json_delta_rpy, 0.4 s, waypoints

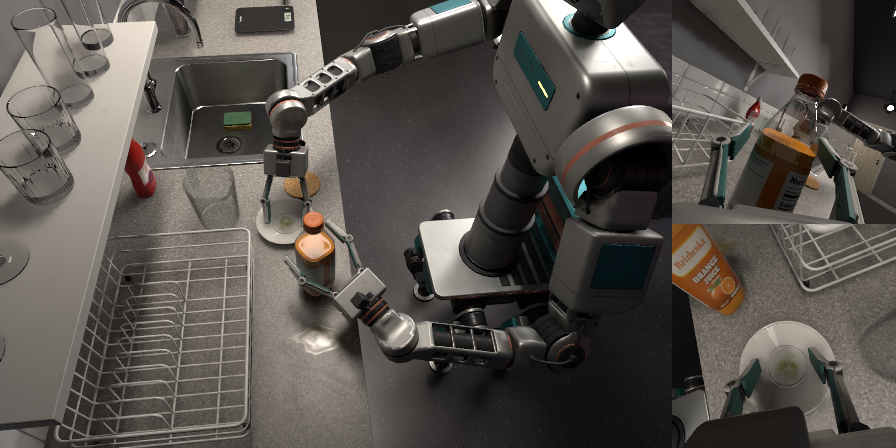R 675 94 31, 9 46 -88, 98 -18 0, 80. L 620 256 142, 61 -75 24, -79 -57 22, 104. Camera 620 825 960, -6 -60 -80, -100 9 0

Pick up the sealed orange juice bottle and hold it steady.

{"right": {"position": {"x": -15.4, "y": 21.6, "z": -5.1}, "rotation": {"roll": 0.2, "pitch": 0.1, "yaw": -25.6}, "grip": 0.55}, "left": {"position": {"x": -4.1, "y": 0.0, "z": -29.9}, "rotation": {"roll": 18.8, "pitch": -1.3, "yaw": -2.0}}}
